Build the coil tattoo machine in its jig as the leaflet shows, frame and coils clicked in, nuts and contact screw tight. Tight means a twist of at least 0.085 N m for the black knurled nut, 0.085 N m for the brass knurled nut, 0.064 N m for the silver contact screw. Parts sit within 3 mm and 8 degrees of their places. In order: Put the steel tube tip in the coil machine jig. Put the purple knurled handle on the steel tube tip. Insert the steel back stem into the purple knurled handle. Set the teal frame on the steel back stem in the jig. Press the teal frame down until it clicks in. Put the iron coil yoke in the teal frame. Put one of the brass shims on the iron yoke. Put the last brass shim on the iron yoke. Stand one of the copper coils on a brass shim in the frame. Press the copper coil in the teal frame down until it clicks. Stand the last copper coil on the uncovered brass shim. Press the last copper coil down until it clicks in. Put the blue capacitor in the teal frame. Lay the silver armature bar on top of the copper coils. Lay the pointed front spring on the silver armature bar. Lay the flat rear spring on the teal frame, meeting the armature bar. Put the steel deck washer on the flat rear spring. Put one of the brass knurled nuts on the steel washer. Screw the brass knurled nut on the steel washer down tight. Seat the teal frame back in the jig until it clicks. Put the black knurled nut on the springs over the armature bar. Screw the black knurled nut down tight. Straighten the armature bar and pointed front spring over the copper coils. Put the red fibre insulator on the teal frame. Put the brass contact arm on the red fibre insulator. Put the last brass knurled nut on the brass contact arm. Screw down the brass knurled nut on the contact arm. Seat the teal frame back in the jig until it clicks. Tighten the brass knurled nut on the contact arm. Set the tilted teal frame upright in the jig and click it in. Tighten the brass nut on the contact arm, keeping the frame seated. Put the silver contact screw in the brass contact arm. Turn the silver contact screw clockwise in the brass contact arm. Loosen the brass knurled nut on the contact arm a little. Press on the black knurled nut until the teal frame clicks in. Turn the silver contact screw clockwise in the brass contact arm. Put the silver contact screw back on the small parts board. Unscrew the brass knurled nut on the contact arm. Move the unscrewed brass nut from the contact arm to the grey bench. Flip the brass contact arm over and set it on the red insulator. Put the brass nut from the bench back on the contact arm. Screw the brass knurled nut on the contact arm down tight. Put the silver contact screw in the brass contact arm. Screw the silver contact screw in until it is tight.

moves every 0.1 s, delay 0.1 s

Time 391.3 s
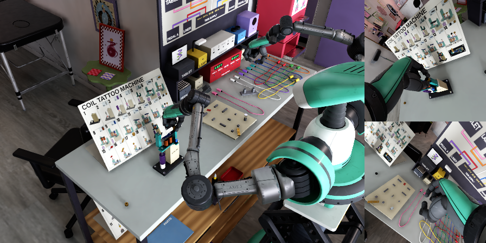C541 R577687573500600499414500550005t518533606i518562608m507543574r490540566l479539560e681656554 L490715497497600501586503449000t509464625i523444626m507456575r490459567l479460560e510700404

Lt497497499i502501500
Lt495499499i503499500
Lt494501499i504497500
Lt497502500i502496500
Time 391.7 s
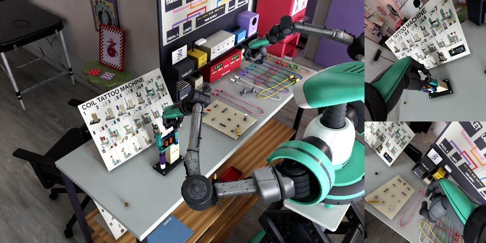C541 R576687573500600499414500550005t518533606i518562608m507543574r490540566l479539560e681656554 L489715496497600501586503449000t504462625i526445626m507456575r490459567l479460560e510700404

Lt503506500i497494500
Lt510507500i492493500
Lt513506500i489495500
Lt510502500i492499500
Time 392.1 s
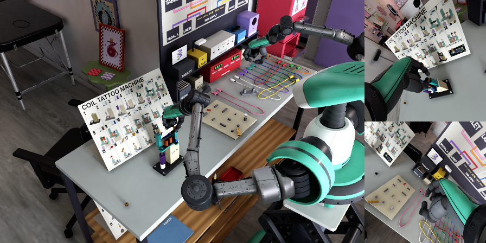C541 R576687573500600499414500550005t518533606i518562608m507543574r490540566l479539560e681656554 L489716497497600501586503449007t509468625i522437626m507456575r490459567l479460560e510700404

Lt505496499i496505499
Lt502490498i500510498
Lt501488498i501511498
Lt498491498
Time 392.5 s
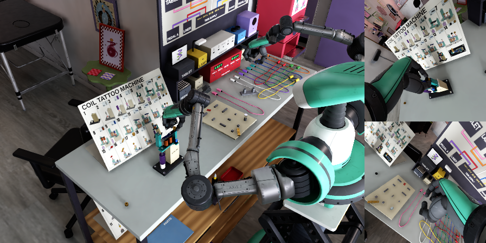C541 R576687573500600499414500550005t518533606i518562608m507543574r490540566l479539560e681656554 L489716497497600501586503449003t516466624i516441625m507456575r490459567l479460560e510700404

Lt498491498i502508498
Lt498491498i503509498
Lt497490498
Li503509497
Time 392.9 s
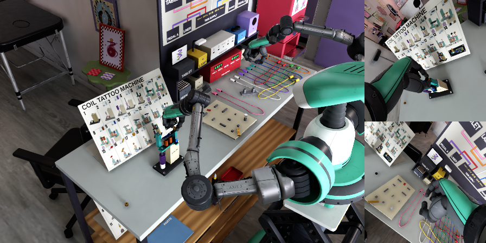C541 R576687573500600499414500550005t518533606i518562608m507543574r490540566l479539560e681656554 L489715497497600501586503449002t514465625i518442626m507456575r490459567l479460560e510700404

Lt497489498i503510497
Lt498488498i503510497
Lt499488498
Lt501488498i501509498
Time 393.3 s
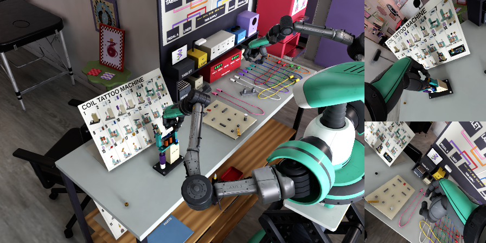C541 R577687573499600499414500550005t518533606i518562608m507543574r490540566l479539560e681656554 L490715497497600501586503449000t508464625i522445626m507456575r490459567l479460560e510700404

Lt496498499i503500500
Lt495501499i505497500
Li504496500
Lt501504500i500494500
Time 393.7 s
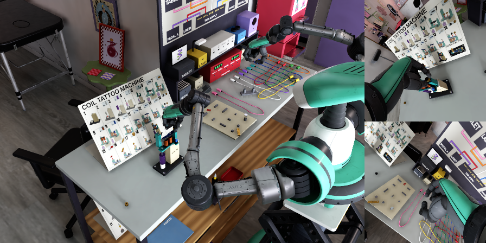C541 R576687573500600499414500550005t518533606i518562608m507543574r490540566l479539560e681656554 L489716496497600501586503449000t503462625i527444626m507456575r490459567l479460560e510700404

Lt507507500i493493500
Lt512507500i489494500
Lt511503500i490498500
Lt506498500i494503500
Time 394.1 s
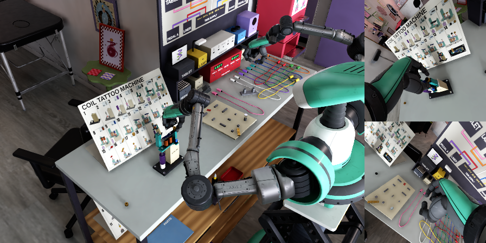C541 R576687573500600499414500550005t518533606i518562608m507543574r490540566l479539560e681656554 L489716497497600501586503449008t512469625i519436626m507456575r490459567l479460560e510700404

Lt503492499i499508499
Lt501489498i501511498
Lt498490498i501510498
hold
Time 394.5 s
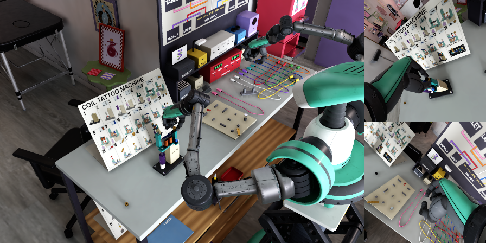C541 R576687573500600499414500550005t518533606i518562608m507543574r490540566l479539560e681656554 L489716496497600501586503449002t516466625i516441626m507456575r490459567l479460560e510700404

Li502509498
Lt498490498i503509497
Li504509497
Lt497489498i504509497
Lt498488497i503510497
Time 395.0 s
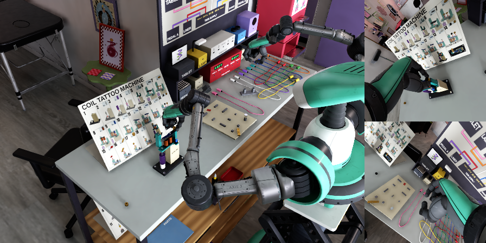C541 R576687573500600499414500550005t518533606i518562608m507543574r490540566l479539560e681656554 L489715497497600501586503449002t512465625i518442626m507456575r490459567l479460560e510700404

Lt499488498i502510498
Lt500488498
Lt497497500i503501500
Lt495499499i505498499
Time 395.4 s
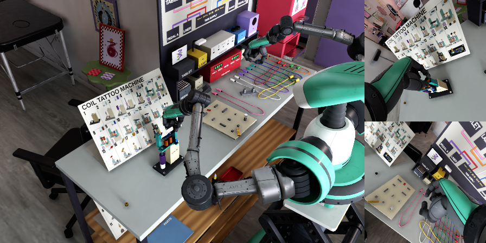C541 R577687573499600499414500550005t518533606i518562608m507543574r490540566l479539560e681656554 L490715497497600501586503449000t507463625i523445626m507456575r490459567l479460560e510700404

Lt495501499
Lt498503499i501496500
Lt505506500i496494500
Lt510507500i490493500
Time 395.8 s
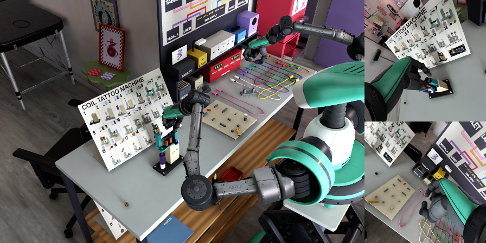C541 R576687573500600499414500550005t518533606i518562608m507543574r490540566l479539560e681656554 L489716496497600501586503449000t502463625i528443626m507456575r490459567l479460560e510700404

Lt512505500i489495500
Lt508501500i492500500
Lt504495499i497506499
Lt502490498i501511498
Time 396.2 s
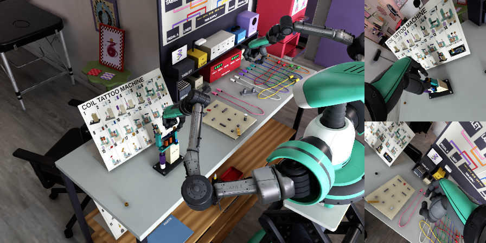C541 R576687573500600499414500550005t518533606i518562608m507543574r490540566l479539560e681656554 L489716497497600501586503449008t515469625i515437626m507456575r490459567l479460560e510700404

Lt501489498i502511498
Lt498491498
Lt498491498
Lt498491498i503509498
